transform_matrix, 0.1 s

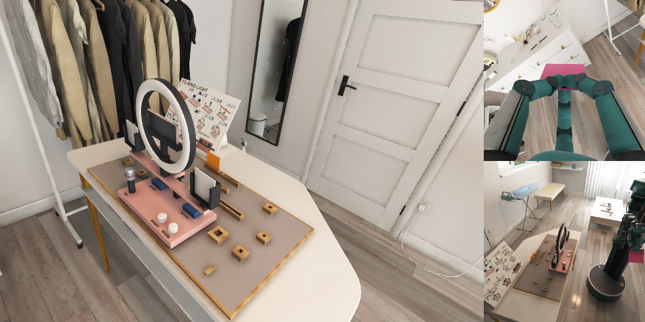R 510 239 486, 66 51 -55, -14 -63 -76, 1, tips 0 -8 152, 6 4 152, -10 6 152. Base. Camera -20 -310 595, 83 -25 -51, -22 -97 11
matrix: 0.735 -0.137 0.664 0.510 -0.580 -0.635 0.511 0.239 0.351 -0.760 -0.546 0.486; gripper: 0.001; thumb: 0.000 -0.008 0.152; index: 0.006 0.004 0.152; middle: -0.010 0.006 0.152
base: 0.000 0.000 0.000

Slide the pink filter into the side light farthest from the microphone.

matrix: 0.735 -0.183 0.652 0.513 -0.595 -0.634 0.493 0.217 0.323 -0.751 -0.575 0.478; gripper: 0.000; thumb: 0.000 0.000 0.148; index: -0.004 -0.002 0.145; middle: 0.001 -0.001 0.146
base: 0.000 0.000 -0.001
